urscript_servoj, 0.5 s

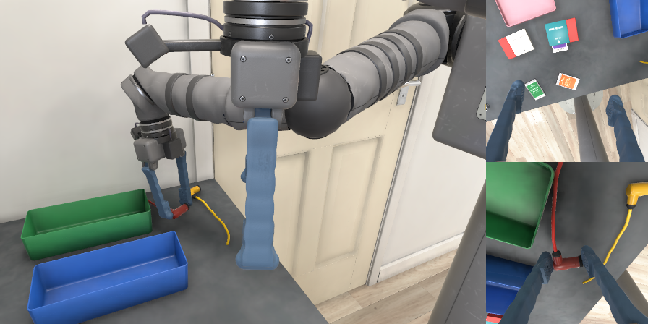R joints 78 -17 90 83 60 119 -43, 531 -413 862, -8 18 -98, -90 -43 0, 44. L joints 97 4 -80 72 138 -127 83, 553 -57 1082, 0 0 -100, -51 -86 0, 124. Camera 703 175 1272, -44 -77 -45, -87 49 2
servoj([1.3580, -0.2882, 1.5671, 1.4412, 1.0520, 2.0852, -0.7466]) # right
rq_move(165) # right
servoj([1.6854, 0.0682, -1.4048, 1.2501, 2.4107, -2.2127, 1.4453]) # left
rq_move(0) # left

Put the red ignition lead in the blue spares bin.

servoj([1.6402, -0.3252, 1.6639, 1.3487, 0.6401, 2.2238, -1.0212]) # right
rq_move(182) # right
